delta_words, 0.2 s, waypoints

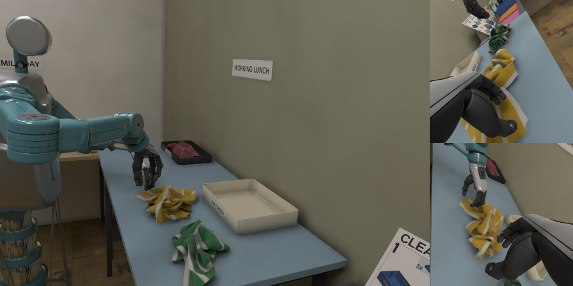R -196 380 1006, 0 100 0, 46 0 89, 44, tips 15 17 124, 21 77 125, 4 76 125. L -261 497 1246, 0 100 0, -77 0 63, 44, tips 15 -17 124, 21 -76 126, 4 -77 126. Base. Camera 551, 1 24 97, 100 -5 0

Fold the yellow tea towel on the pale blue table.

R open 1t500500500i500500500m500500500 L down 16 away 1 open 1t500500500i500500500m500500500 B500500500
